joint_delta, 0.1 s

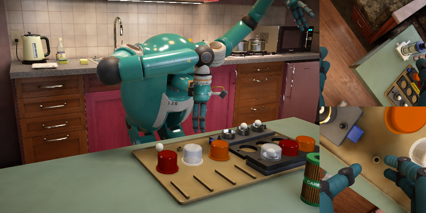R joints 100 62 -58 110 90 -98 117, 489 -155 82, 2 0 -100, 68 -74 2, 32, tips 0 -25 145, 12 24 146, -12 24 147. L joints 92 130 -23 102 -72 93 -26, 397 495 431, 60 19 -78, 65 -68 34, 126, tips 0 75 145, 12 -74 147, -12 -74 147. Torso joints 377. Base. Camera 1233 -755 418, -83 49 -27, 50 86 1

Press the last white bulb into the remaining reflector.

R462576521517514510479501t500499499i500500500m500500500 L499500500500500500500500 B500500500
